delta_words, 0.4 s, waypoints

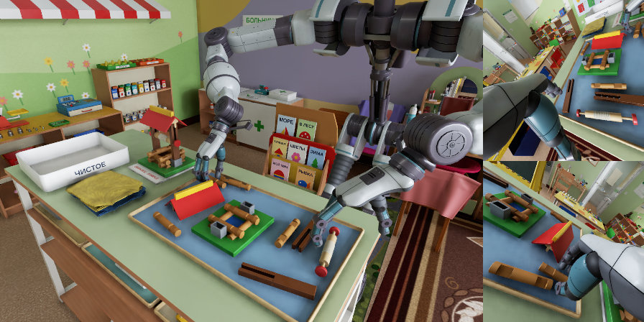R -105 532 942, 0 100 -1, -67 0 -74, 32, tips 22 32 153, 30 84 154, 6 84 154. L 239 420 503, 0 100 -1, 99 0 14, 119, tips 21 20 148, 30 -134 152, 5 -137 151. Camera 563, 0 44 90, 100 -1 0

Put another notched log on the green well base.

R down 5 tipaway 0 close 27t500513498i500490498m500492499 L right 0t500500500i500495497m500500500
